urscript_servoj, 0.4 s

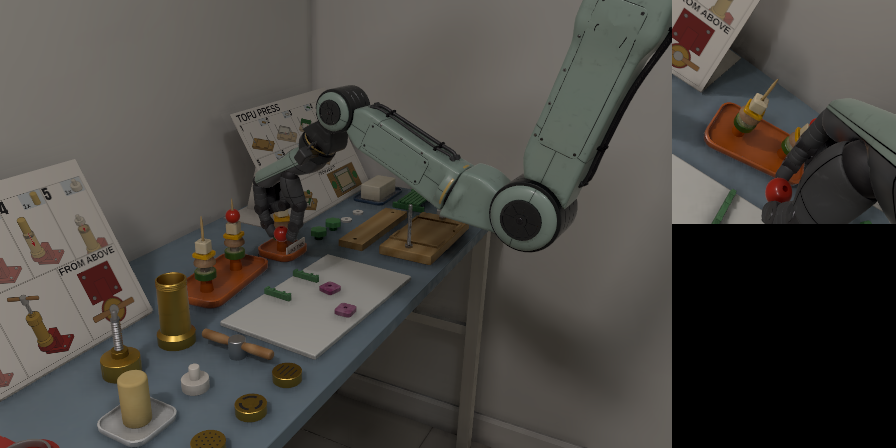R joints 8 10 104 1 -78 -2, 632 -54 135, -1 0 -100, 99 -10 -1, 13, tips 19 32 148, 21 75 150, 8 54 76, -13 52 68. Torso joints 720. Camera 38 876 577, 43 -83 -36, -89 -46 0
servoj([0.1417, 0.1715, 1.8224, 0.0232, -1.3556, -0.0358])
rq_move(226)
set_thumb([0.019, 0.032, 0.148])
set_index([0.021, 0.075, 0.150])
set_middle([0.008, 0.054, 0.076])
set_ring([-0.013, 0.052, 0.068])
set_torso([0.720])

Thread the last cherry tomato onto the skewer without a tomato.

servoj([0.0738, 0.3947, 1.6002, -0.0168, -1.3501, 0.0284])
rq_move(255)
set_thumb([0.020, 0.041, 0.147])
set_index([0.022, 0.068, 0.148])
